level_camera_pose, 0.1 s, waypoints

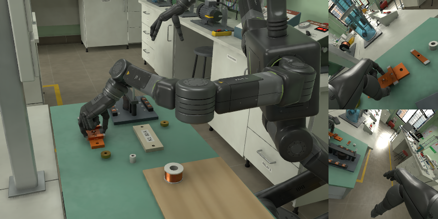R 20 337 1426, 0 100 0, -100 0 0, 96, tips 15 -12 123, 21 106 124, 4 106 125, -13 107 122, -28 104 102. L -214 541 982, -1 100 0, 94 1 33, 24, tips 15 -20 124, 15 -74 126, 7 -45 63, -10 -43 56, -22 -42 51. Base. Camera 556, 1 42 91, 100 -2 0
R505584606500600500400500500096t500500500i500500500m500500500r500500500l500500500 L446635495499600500594501533024t500500500i500500500m500500500r500500500l500500500 B500500500

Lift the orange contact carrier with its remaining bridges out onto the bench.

L447633496500600500594500534032t500505500i500497500m500501507r500502507l501502506
